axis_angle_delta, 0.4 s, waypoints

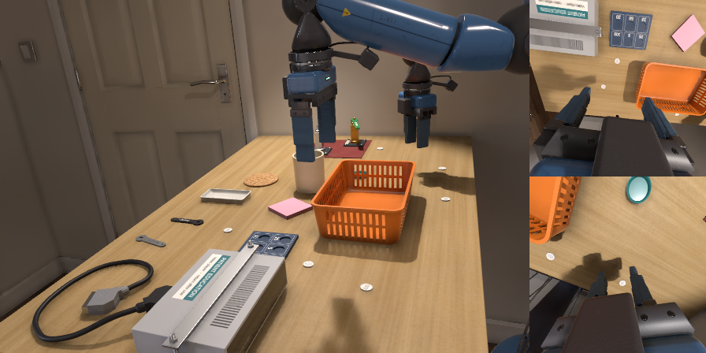R 443 -130 95, 0 0 -100, 68 -73 0, 42. L 528 358 231, 0 0 -100, 0 -100 0, 94. Base. Camera 272 1024 443, 45 -83 -34, -89 -44 -10

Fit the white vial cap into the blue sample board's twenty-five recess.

right position: -3.3 -2.6 -3.3; rotation: -0.01 -0.01 1.00 25.9
left position: 0.0 0.0 0.0
